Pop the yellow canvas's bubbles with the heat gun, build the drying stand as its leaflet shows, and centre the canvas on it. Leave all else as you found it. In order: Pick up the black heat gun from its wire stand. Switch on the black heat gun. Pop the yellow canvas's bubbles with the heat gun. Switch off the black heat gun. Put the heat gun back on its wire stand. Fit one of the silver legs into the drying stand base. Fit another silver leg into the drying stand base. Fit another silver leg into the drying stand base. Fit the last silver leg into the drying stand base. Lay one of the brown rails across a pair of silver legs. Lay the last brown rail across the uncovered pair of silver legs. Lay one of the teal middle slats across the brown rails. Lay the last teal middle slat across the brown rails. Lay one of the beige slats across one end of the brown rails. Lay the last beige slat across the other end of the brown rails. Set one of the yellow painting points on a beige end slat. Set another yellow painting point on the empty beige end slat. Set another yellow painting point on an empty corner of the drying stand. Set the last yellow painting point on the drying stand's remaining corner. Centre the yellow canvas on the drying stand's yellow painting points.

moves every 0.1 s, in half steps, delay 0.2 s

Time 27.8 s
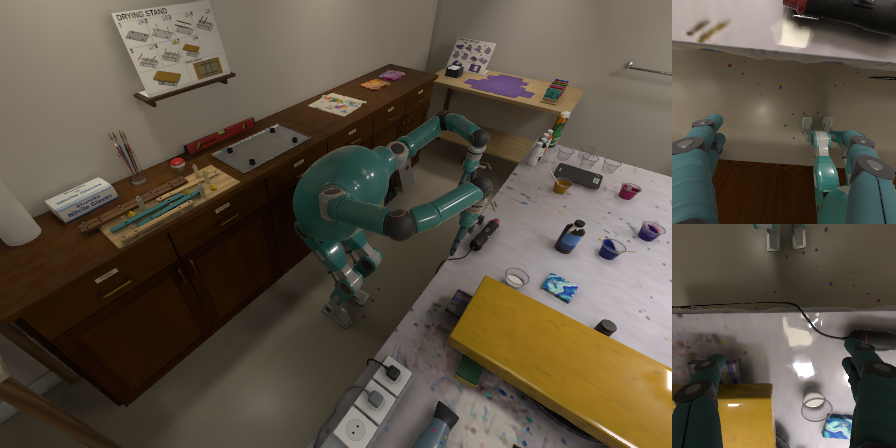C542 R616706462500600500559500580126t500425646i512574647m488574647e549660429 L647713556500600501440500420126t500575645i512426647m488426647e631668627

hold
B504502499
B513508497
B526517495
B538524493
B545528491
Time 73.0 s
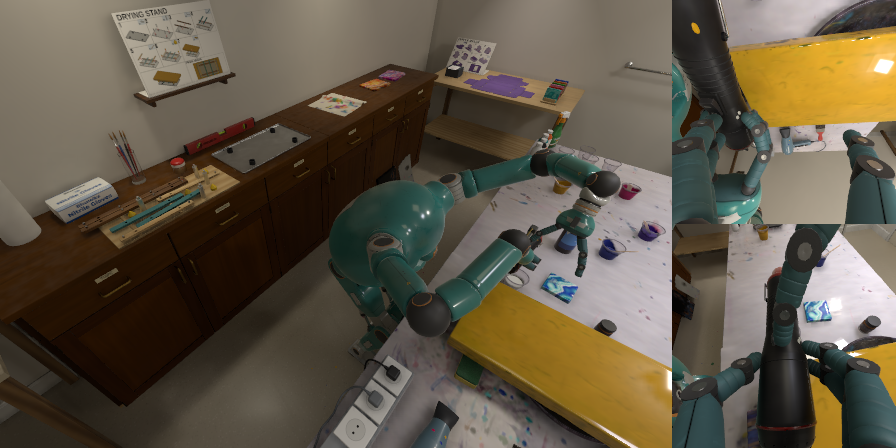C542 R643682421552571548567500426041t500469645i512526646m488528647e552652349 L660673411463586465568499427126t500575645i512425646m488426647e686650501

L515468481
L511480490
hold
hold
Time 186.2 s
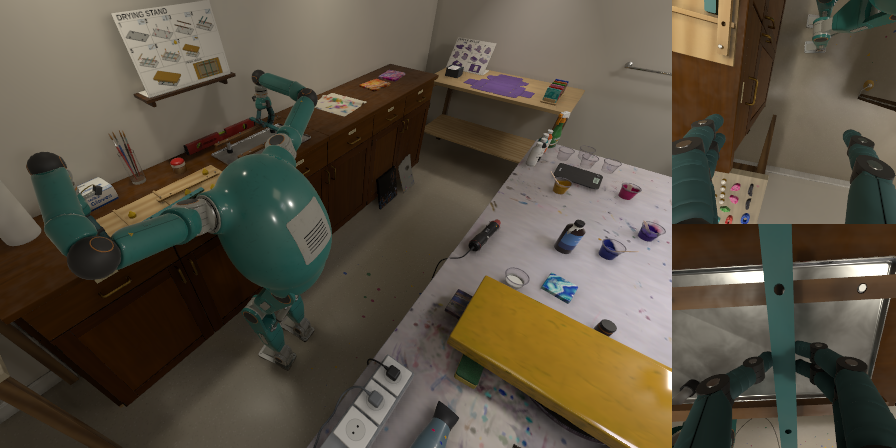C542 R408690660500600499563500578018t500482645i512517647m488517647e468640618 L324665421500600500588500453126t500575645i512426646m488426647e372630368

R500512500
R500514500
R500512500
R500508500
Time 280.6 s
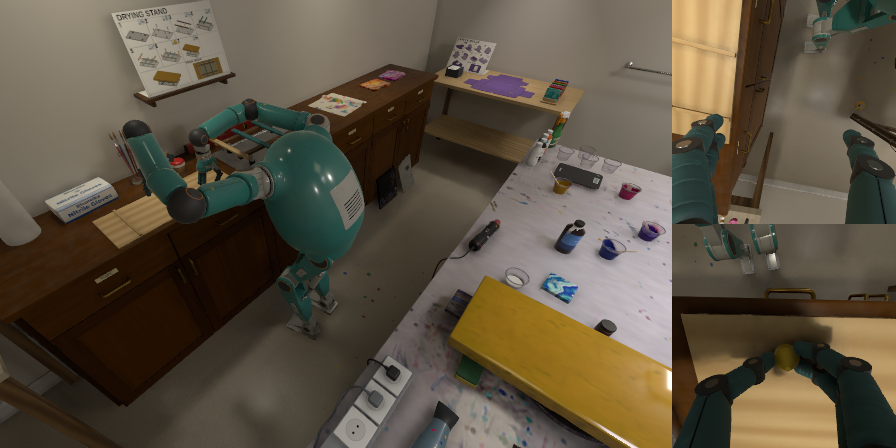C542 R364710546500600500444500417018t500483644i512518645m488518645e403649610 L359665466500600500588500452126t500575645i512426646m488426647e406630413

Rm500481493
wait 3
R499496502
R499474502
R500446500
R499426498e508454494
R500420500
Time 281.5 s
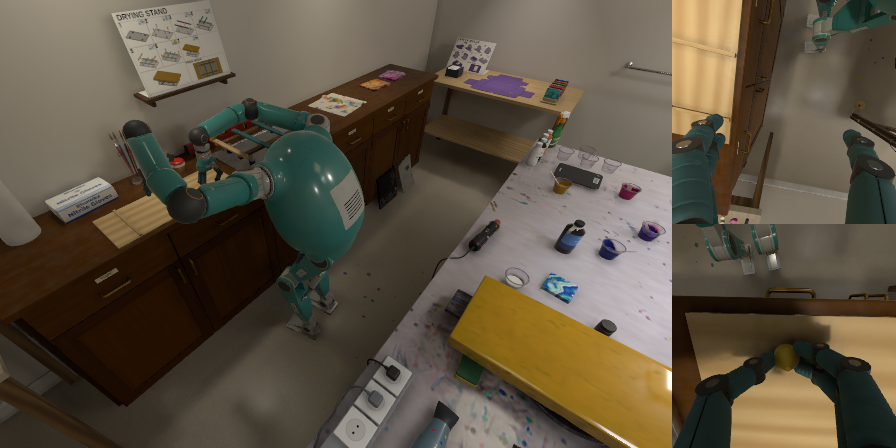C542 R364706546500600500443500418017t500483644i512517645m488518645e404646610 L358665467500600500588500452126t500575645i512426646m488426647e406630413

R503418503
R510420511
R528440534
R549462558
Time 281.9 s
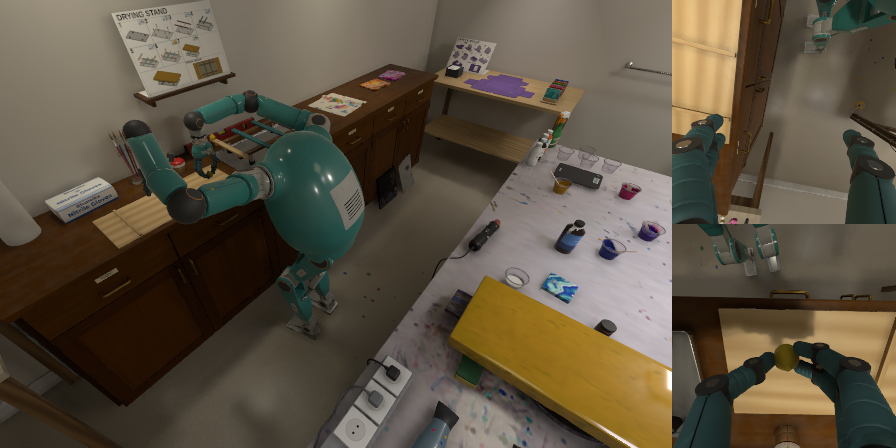C542 R365686547500600500443500417017t500483644i512517645m488518645e406637609 L358665466500600500588500452126t500575645i512426646m488426647e406630413

R560478572e543480582
R565486575e545486580
R565490575e549498581
R565492575e556498579
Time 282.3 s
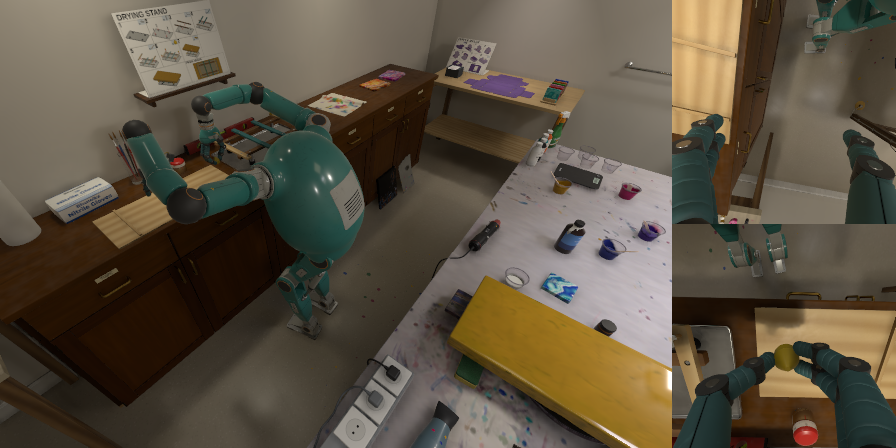C542 R375680560499600500443499418017t500483644i512517645m488518645e414633626 L358665467500600500588500452126t500575645i512426646m488426647e406630413

R564492577
R563492575
R554494562
R542494546
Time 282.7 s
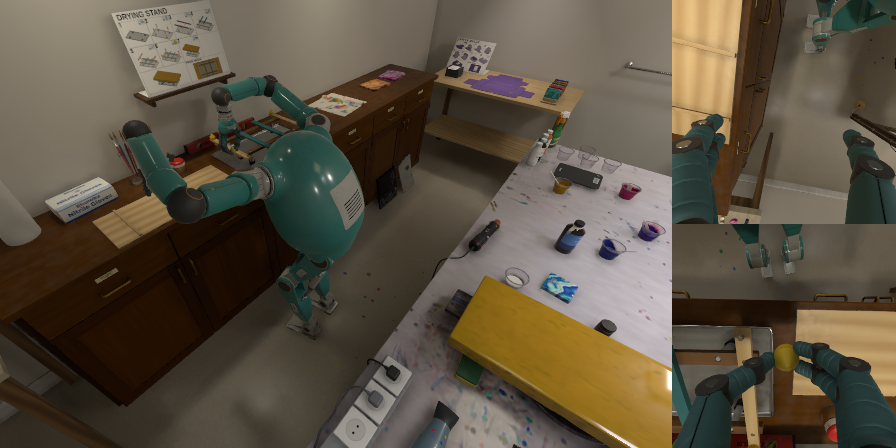C542 R390678576499600500443499418017t500483644i512517645m488518645e428633643 L358665466500600500588500452126t500575645i512426646m488426647e406630413

R522496526
hold
hold
hold
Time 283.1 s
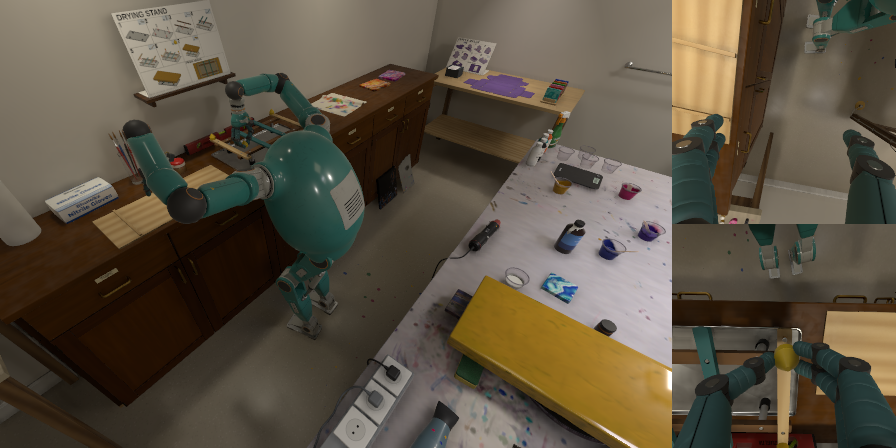C542 R397677585500600500444500417017t500483644i512517645m488518645e434633649 L359665467500600500588500452126t500575645i512426646m488426647e406630413

hold
hold
hold
R502528499497500503500
R504552499494500507500
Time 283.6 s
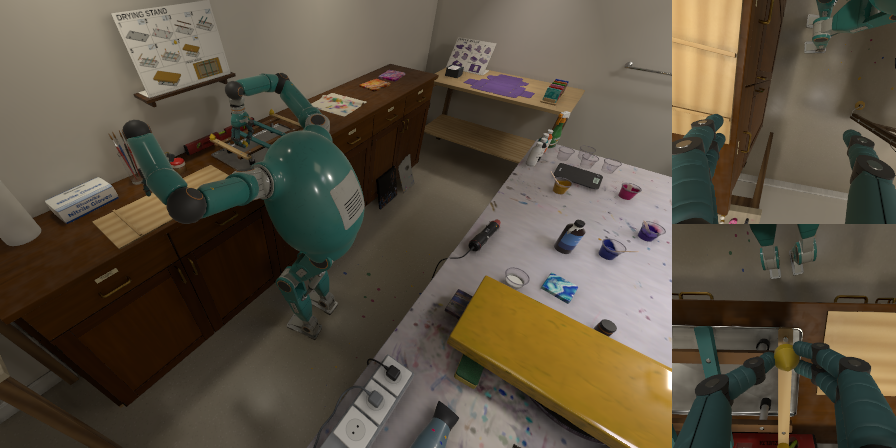C542 R397677585500600500443500417017t500483644i512517645m488518645e434633648 L359665466500600500588500452126t500575645i512426646m488426647e406630413

R504548501495500505500
R502532501
R501516498
hold
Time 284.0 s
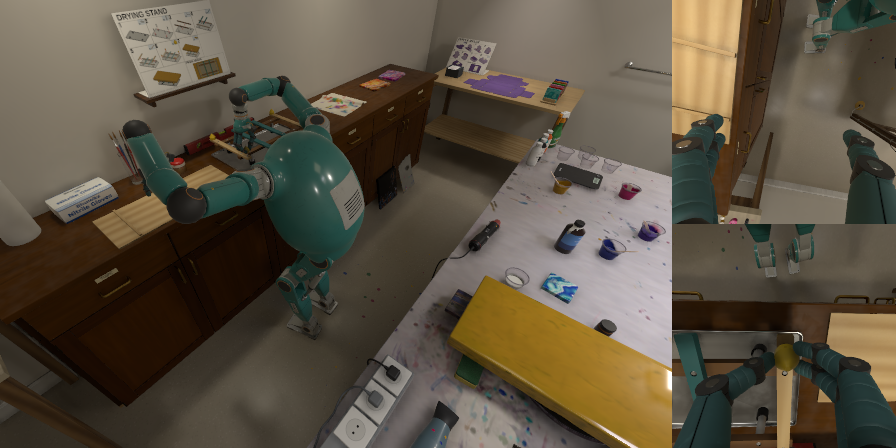C542 R397686585497600497444496418017t500483644i512517645m488518645e435639651 L359665467500600500588500452126t500575645i512426646m488426647e406630413

hold
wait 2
R498502499
hold
R498506499
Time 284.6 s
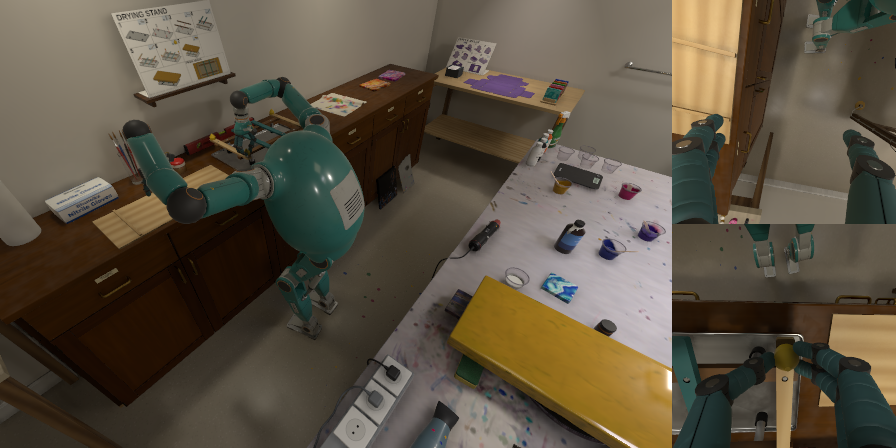C542 R397687584497600497444496418017t500483644i512517645m488518645e435639651 L358665466500600500588500452126t500575645i512426646m488426647e406630413

R500508500
hold
hold
hold
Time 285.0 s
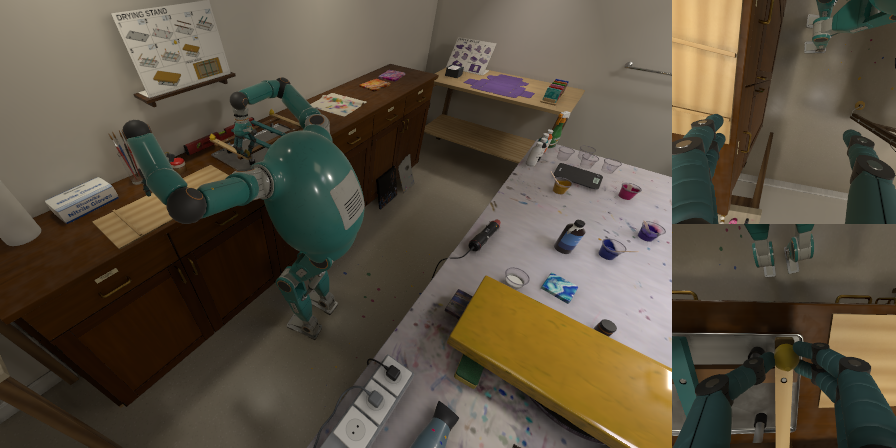C542 R397688584497600497444496417017t500483644i512517645m488518645e435640651 L358665466500600500588500452126t500575645i512426646m488426647e406630413

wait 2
Rt500511496i500490497m500490497 L490498522t500497501i500501501m500501501
Rt500499500i500499500m500499500 L481494547t500491503i500507502m500507502
Rt500499500i500501500m500501500 L480492569t500497500i500504500m500503500
Rt500498500i500503500m500503500 L484490583t500494502i500505502m500505502
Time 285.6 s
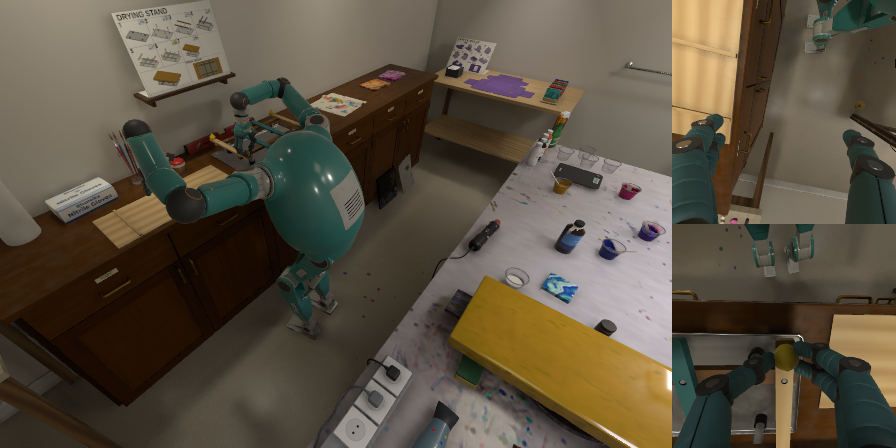C542 R397688584497600497444496418018t500483644i512518645m488518646e435640652 L357665470500600500588500452126t500574646i512427647m488426647e399631415

Rt500498500i500504500m500504500 L495488588t500484503i500512503m500512503
R500496500t500497500i500504500m500504500 L505490584t500499500i500501500m500501500
R500474500 L511492569t500493501i500507501m500506501e419524557
R505448495t500496500i500503500m500502500e508468494 L513494551t500510496i500493497m500494497e452506541
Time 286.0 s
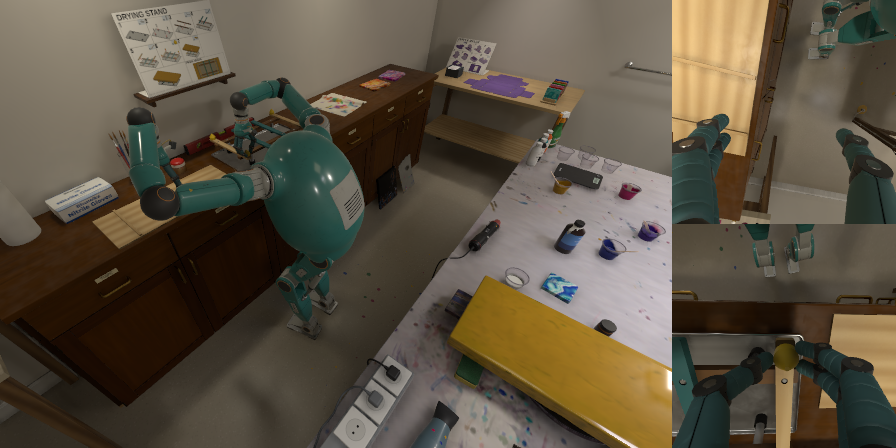C542 R397688584497600497444496418026t500479644i512522646m488522646e435640651 L355662490500600500588500452106t500561649i512438650m488437650e375638426

R524438479t500496501m500502501e507458489 L509496527t500500499i500499499m500499499e477498523
R542440468i500502501m500502501 L504498507t500507497i500494498m500495498e494498507
R545446477500498500500t500498501
R535448501501494498500i500501501m500501500
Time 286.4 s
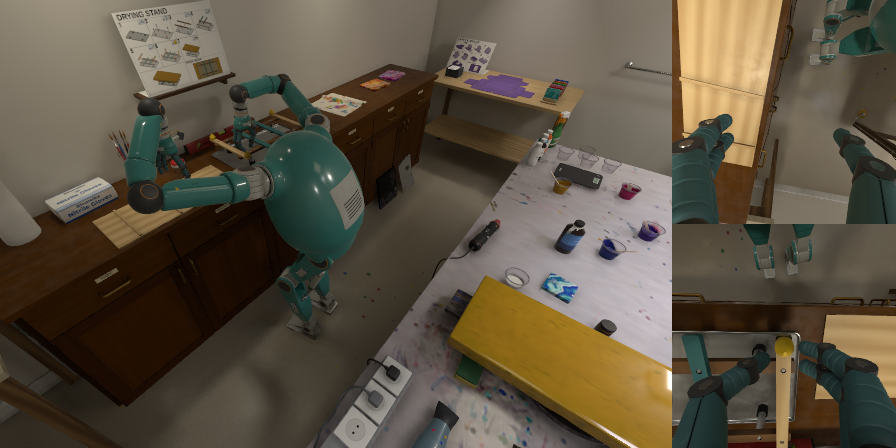C542 R402676581497600497444495418033t500475645i512525646m488525647e436632649 L357661497500600500588500452115t500566647i512434648m488434648e368638432

R502458540503492497500t500499500
R471470571503492497500t500499500 L499500502t500501500
R457476584503492497500e532502521
R456476581503492497500e534486513
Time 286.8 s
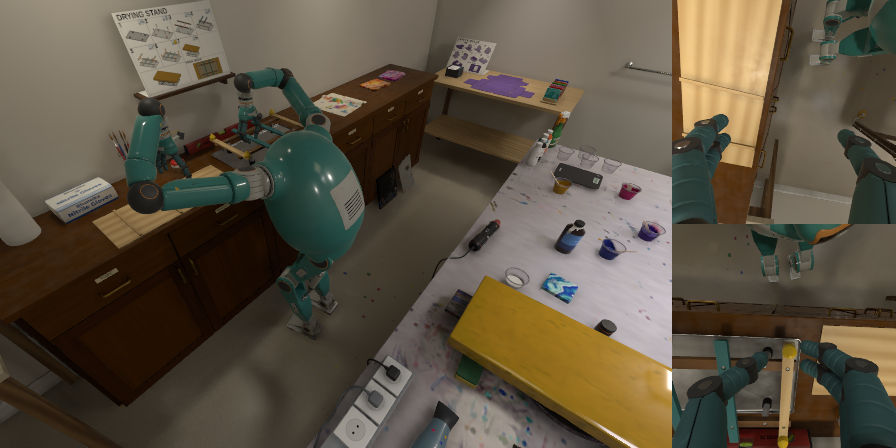C542 R403666588498600498448497415035t500474645i512526647m488526647e441629651 L357661497500600500588500452121t500570645i512431647m488432647e368638432

R463478569502494499500e531478506
R472484553504496499500e522484504
R484492529
hold
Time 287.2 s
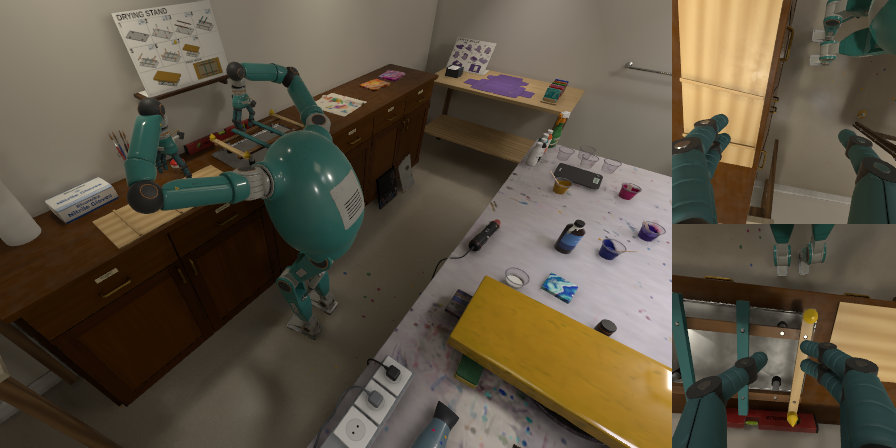C542 R396662602500600499452499412036t500473645i512526647m488526647e447626653 L357661497500600500588500452121t500570646i512431647m488432647e368638432

hold
hold
R500500500
hold
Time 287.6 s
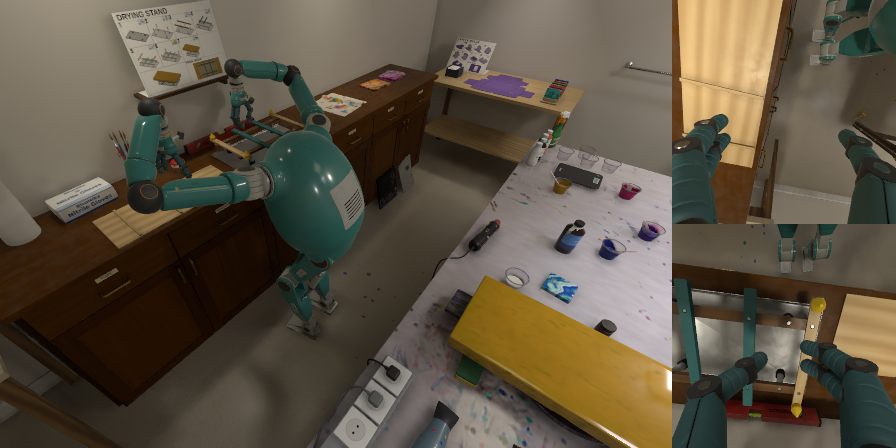C542 R395662604500600500452500412036t500473645i512526647m488526647e447626653 L357661497500600500588500452121t500570646i512431647m488432647e368638432

hold
R501492498e496504501 L501494498
R502474499499500502500e487506501 L502478499e505478497
R504456499501500502500e488496497 L504458499501500502500e509460496
R505444497501500502500e490484489 L504446499e509452498
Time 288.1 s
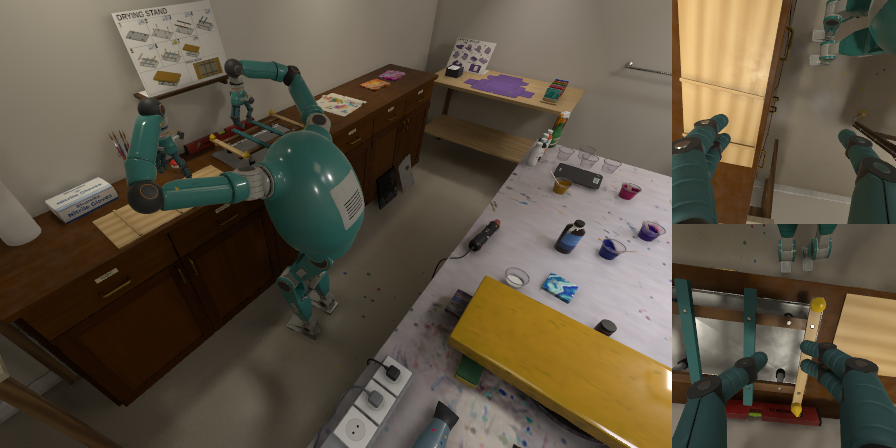C542 R395659604499600500452500412036t500473645i512526647m488526647e446627653 L357659497500600500588500452121t500570646i512431647m488432647e368637432

R503444497501500502500e491480485 L505444497501500502500e508452502
R501450498e498476483 L501448498e510454501
R500464500e502480484 L498462499e510460503
R497474503499500498500e507484483 L497474503499500498500e507466504
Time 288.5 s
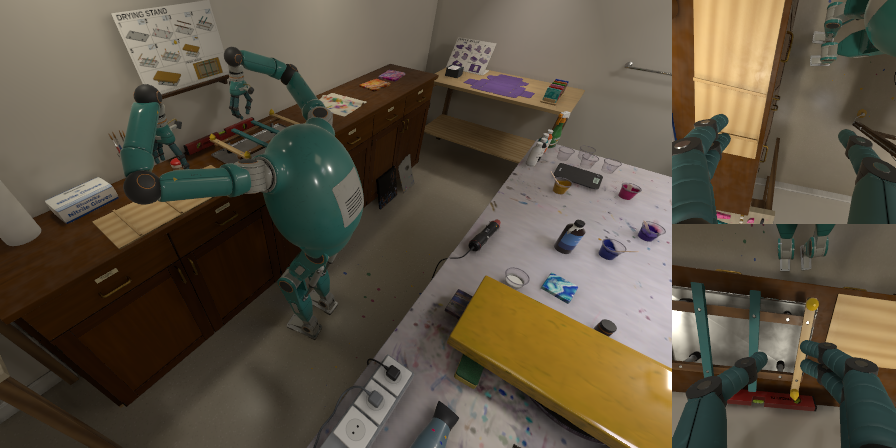C542 R396647603497600501452500412036t500473645i512526647m488526647e444622650 L358648496497600501588503452121t500570646i512431647m488432647e371626432

R493492504499500496500e515484481 L495490505499500496500e512468501
R493508504499500496500 L493504504499500496500
hold
L498508501498500499500
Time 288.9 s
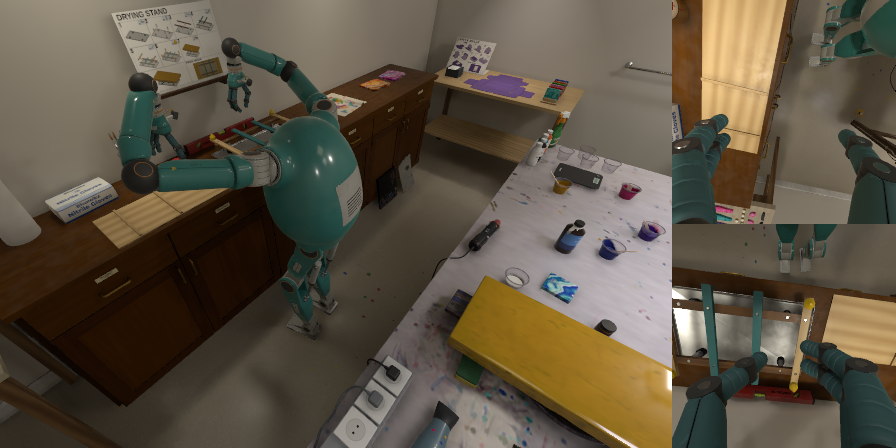C542 R395642604499600501452500412036t500473645i512526647m488526647e447618646 L357643497499600501588501452121t500570646i512431647m488431647e373619432

hold
hold
hold
B500501503
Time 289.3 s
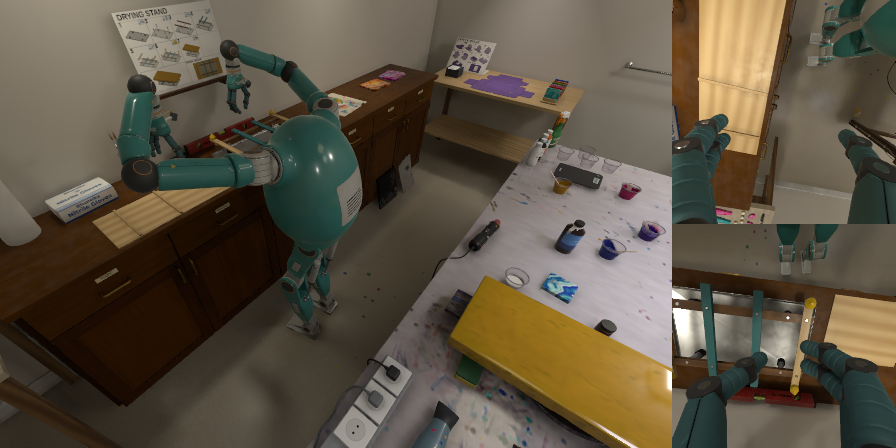C542 R394644604500600500452500412036t500473645i512526647m488526647e446620647 L357644497500600500588500452121t500570646i512431647m488431647e372620433

B500503507
B500505511
B500506515
B500507520
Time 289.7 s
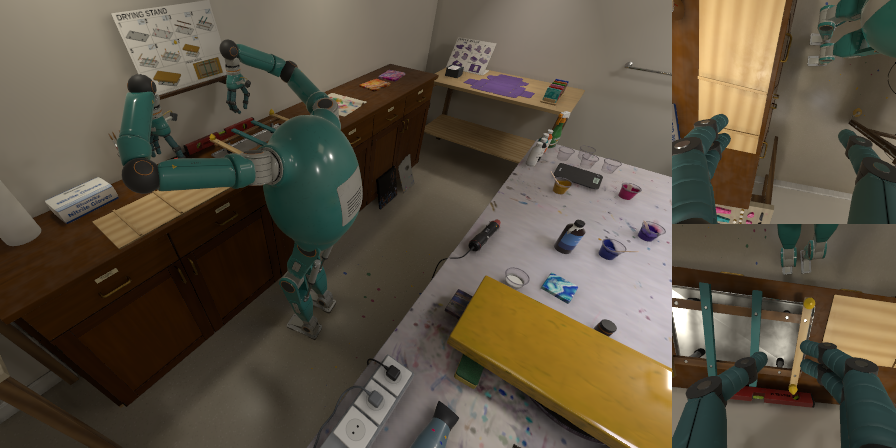C542 R393644602500600500454500411036t500473645i512526647m488526647e443620645 L357644494500600500589500454121t500570646i512431647m488431647e373620430

B500509524
B500510527
B500511531
B500513535
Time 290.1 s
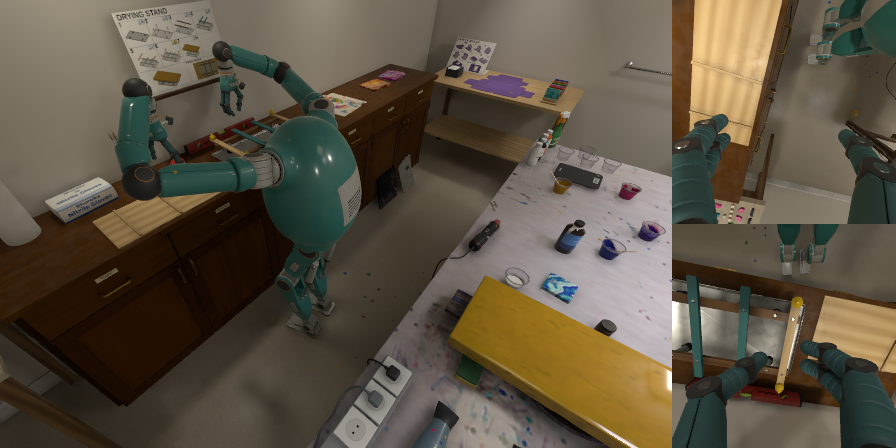C542 R386644593500600500460500408036t500473645i512526647m488526647e434619640 L358644483500600500592500460121t500570646i512431647m488431647e379620420

B501515539
B501516542
B500517546
B499518549
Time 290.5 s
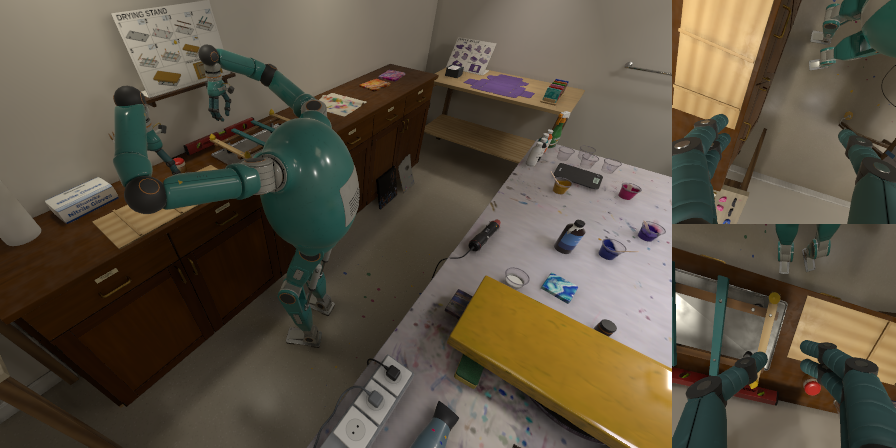C542 R376644577500600500471500404036t500473645i512526647m488526647e417619629 L361644464500600500596500472121t500570646i512431647m488431647e389620404

B500519552
B500521556
B500522559
B499523562
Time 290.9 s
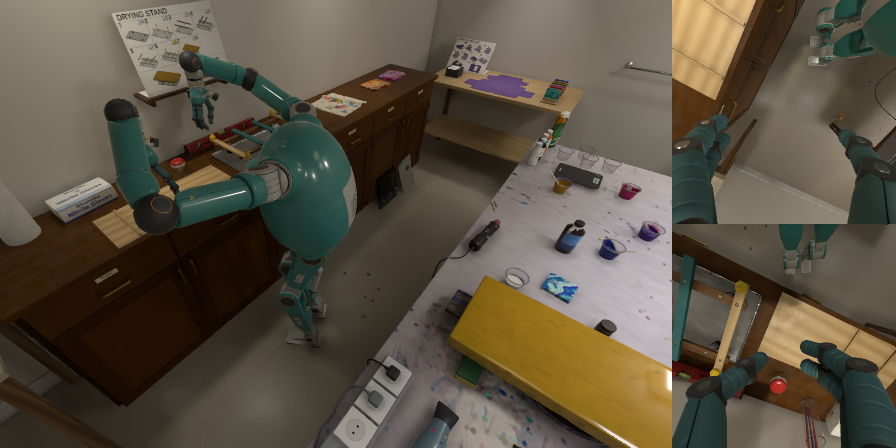C542 R365644554500600500487500401036t500473645i512526647m488526647e398619612 L369644440500600500599500487121t500570646i512431647m488431647e406620385

B499524565
B500525567
B500526569
B499527572
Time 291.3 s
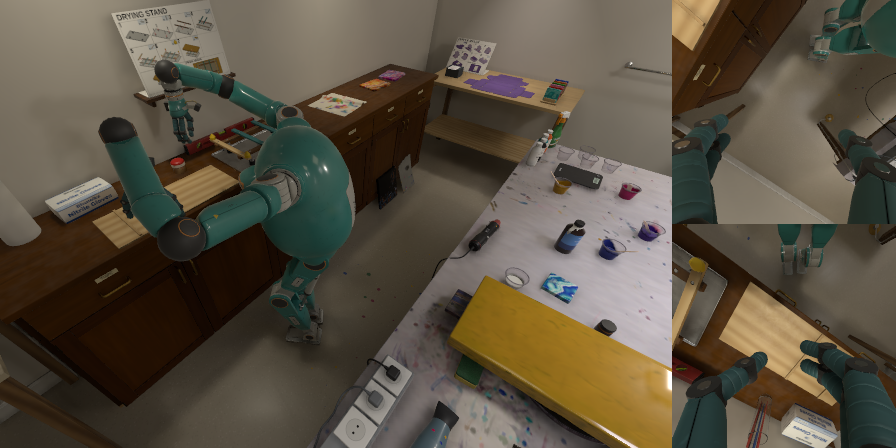C542 R358644527500600500504500400036t500473645i512526647m488526647e378619587 L381644416500600500600500504121t500570646i512431647m488431647e431620366

B499528575
B499529576
B499529578
B499529580
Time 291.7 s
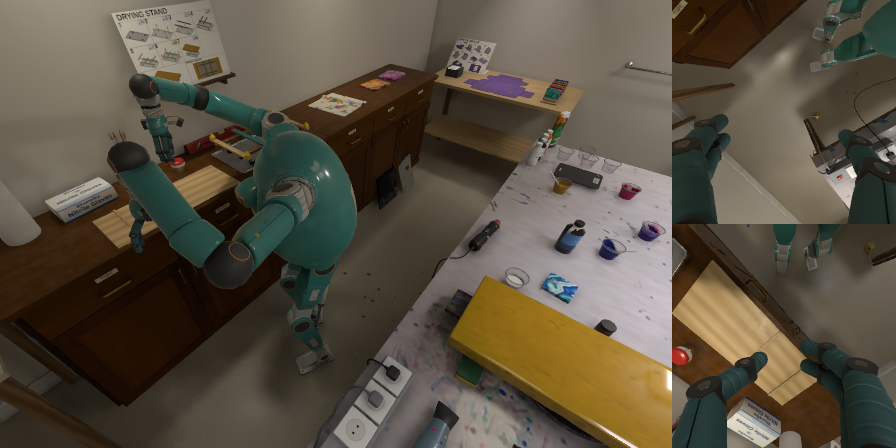C542 R356644491500600500527500404036t500473645i512526647m488526647e362619553 L403644388500600500596500527121t500570646i512431647m488431647e463620350

B499530582
B499531583
B499531583
B499532584
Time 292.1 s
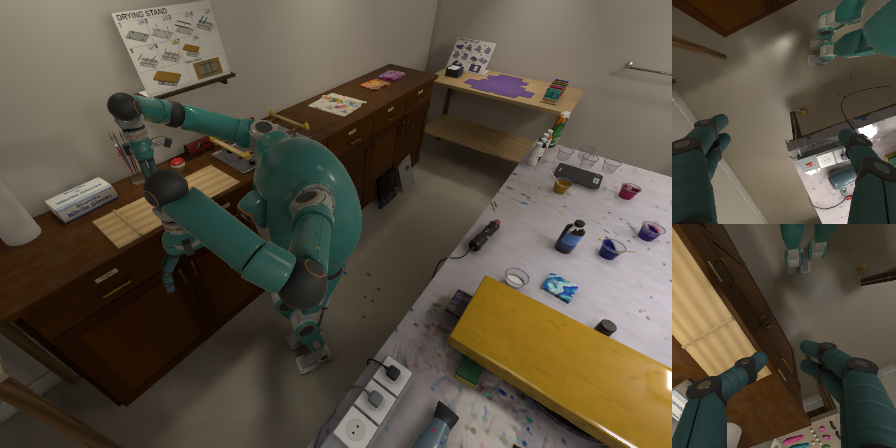C542 R364644448500600500552500415036t500473645i512526647m488526647e354619514 L438644361500600500585500552121t500570646i512431647m488431647e502620342

B499532585
B499532586
B499532587
B499532587
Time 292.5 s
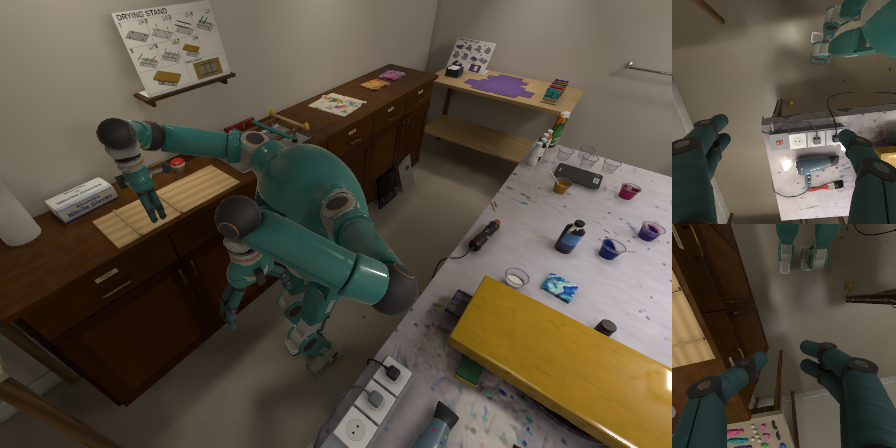C542 R380644414500600500570500429036t500473645i512526647m488526647e356619471 L472644347500600500571500570121t500570646i512431647m488431647e544620344

B499532586
B498532586
B498532586
B499532585
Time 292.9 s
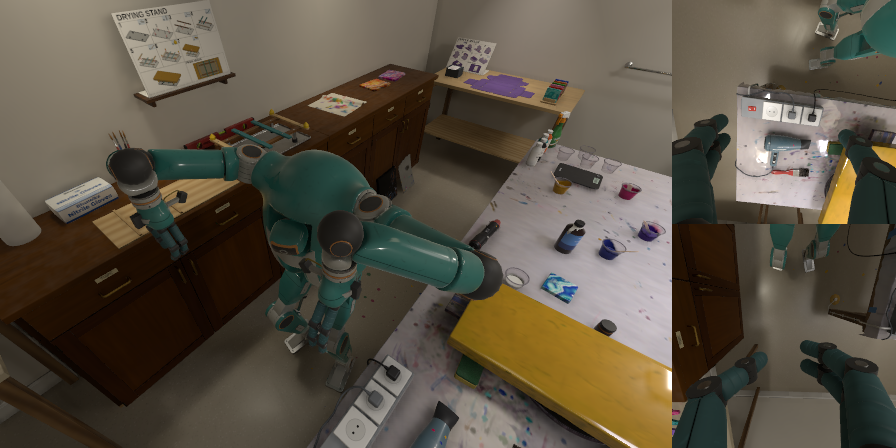C542 R408644382500600500587500450036t500473645i512526647m488526647e369619430 L514644341500600500550500587121t500570646i512431647m488431647e584620357

B499531584
B499531583
B499531582
B499530580
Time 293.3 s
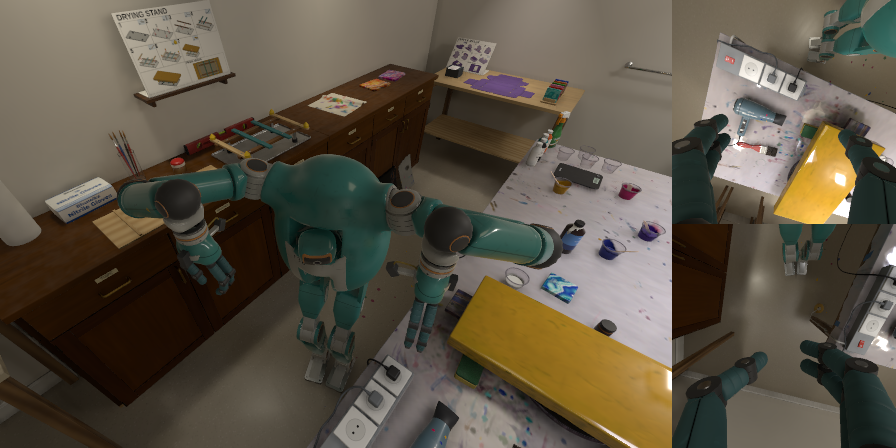C542 R442644358500600500597500474036t500473645i512526647m488526647e392619394 L555644346500600500526500597121t500570646i512431647m488431647e618620379

B499529579
B499528577
B499528575
B500527573
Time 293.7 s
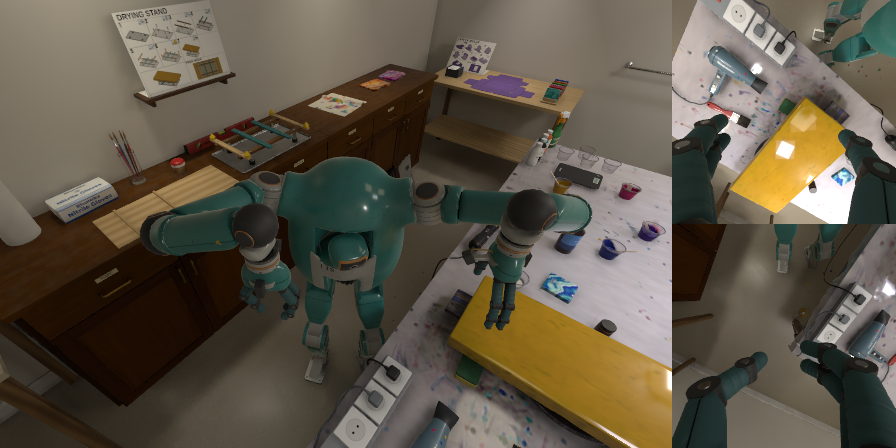C542 R484644343500600500600500501036t500473645i512526647m488526647e421619368 L596644363500600500498500600121t500570646i512431647m488431647e644620408

B500527571
B500526569
B499525566
B499523563
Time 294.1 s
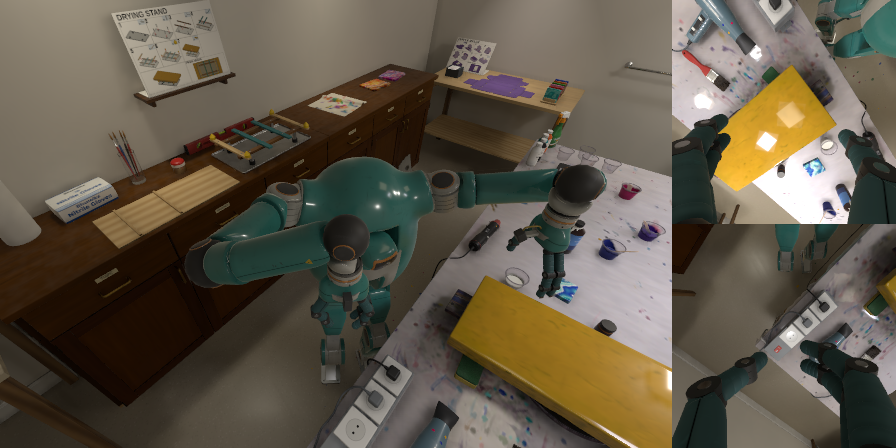C542 R519644340500600500597500523036t500473645i512526647m488526647e453619350 L624644384500600500477500597121t500570646i512431647m488431647e662620438

B500522560
B500521557
B500520554
B500519551
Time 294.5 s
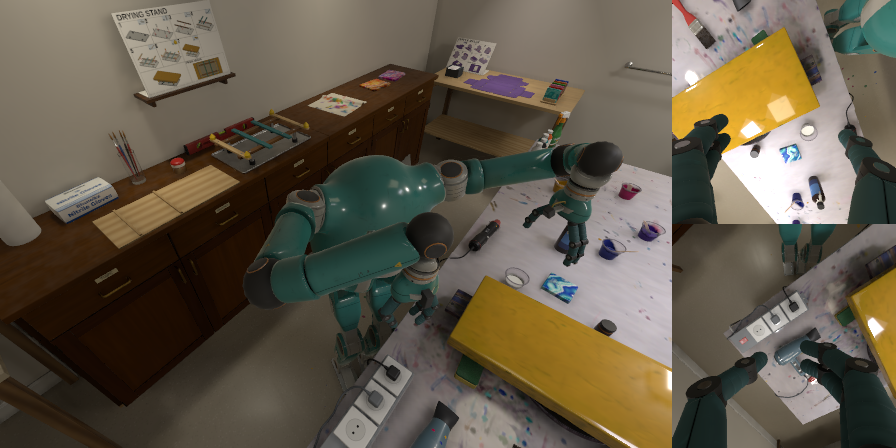C542 R548644344500600500591500541036t500473645i512526647m488526647e481619341 L644644406500600500459500591121t500570646i512431647m488431647e670620467

B500518548
B500517544
B500515540
B500513536
